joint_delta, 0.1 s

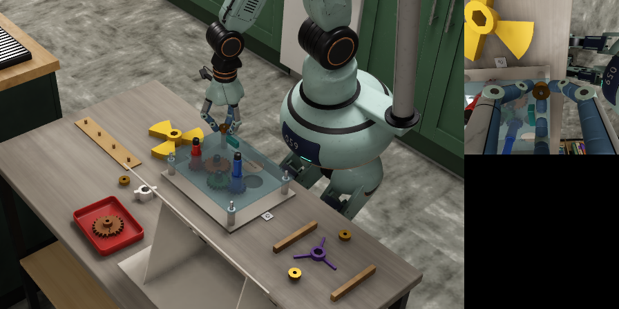R joints 12 -1 141 5 29 -165, 255 -59 68, -1 1 -100, -84 54 1, 25, tips 0 -22 146, 17 10 146, -17 10 147. Torso joints 165. Base. Camera 1171 1030 1115, -51 -59 -63, -77 64 2

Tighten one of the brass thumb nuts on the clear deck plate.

R502501499504499714483t500511496i488493493m513493493 B500500500
